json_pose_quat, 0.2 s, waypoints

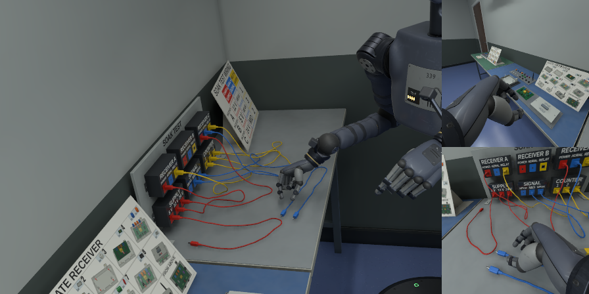R 413 -295 46, 56 37 -74, 56 -83 0, 11, tips 15 28 125, 15 65 125, 7 43 74, -10 40 66, -22 39 59. L 533 277 385, 41 -52 -75, -89 -40 -21, 11, tips 15 -28 124, 15 -65 126, 6 -43 74, -10 -40 66, -22 -39 59. Base. Camera 1181 953 953, -37 -82 -43, -87 47 -15
{"right": {"position": [0.413, -0.295, 0.046], "rotation": [0.103, -0.892, -0.272, -0.345], "gripper": 0.011, "thumb": [0.015, 0.028, 0.125], "index": [0.015, 0.065, 0.125], "middle": [0.007, 0.043, 0.074], "ring": [-0.010, 0.040, 0.066], "little": [-0.022, 0.039, 0.059]}, "left": {"position": [0.533, 0.277, 0.385], "rotation": [0.103, 0.765, -0.537, 0.341], "gripper": 0.011, "thumb": [0.015, -0.028, 0.124], "index": [0.015, -0.065, 0.126], "middle": [0.006, -0.043, 0.074], "ring": [-0.010, -0.040, 0.066], "little": [-0.022, -0.039, 0.059]}, "base": [0.000, 0.000, 0.000]}

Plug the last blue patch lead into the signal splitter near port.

{"right": {"position": [0.422, -0.288, 0.046], "thumb": [0.015, 0.029, 0.125], "ring": [-0.010, 0.040, 0.065], "little": [-0.021, 0.039, 0.059]}, "left": {"position": [0.534, 0.278, 0.384], "rotation": [0.101, 0.767, -0.533, 0.343], "index": [0.015, -0.064, 0.126], "ring": [-0.010, -0.041, 0.065]}}
